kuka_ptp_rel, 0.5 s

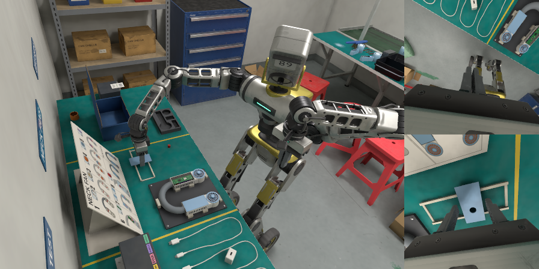R joints 92 40 -110 69 -82 73 -136, 545 -291 23, 0 0 -100, -28 -96 0, 62. L joints -11 131 39 112 136 -93 42, 328 259 332, 0 0 -100, 0 -100 0, 4. Torso joints 360. Base. Camera 980 554 983, -53 -55 -65, -76 64 8

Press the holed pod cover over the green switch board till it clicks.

R: GRIP(45.1)
L: GRIP(6.9)
